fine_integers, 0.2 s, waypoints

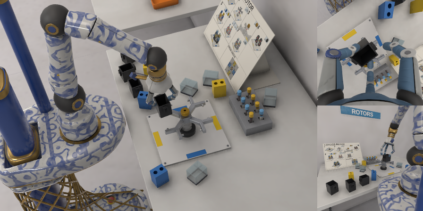R 375 -61 1086, 4 26 -96, 86 48 17, 56, tips 0 -36 147, 37 21 147, -25 16 147. Base. Camera 187 -1286 2358, 10 68 -73, 96 -26 -11
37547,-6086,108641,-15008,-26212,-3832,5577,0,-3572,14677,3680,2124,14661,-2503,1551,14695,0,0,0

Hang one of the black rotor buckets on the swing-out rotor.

37124,-8457,107041,-15046,-26200,-3679,4194,0,-2839,14486,3683,2195,14659,-1796,506,14332,3,21,1
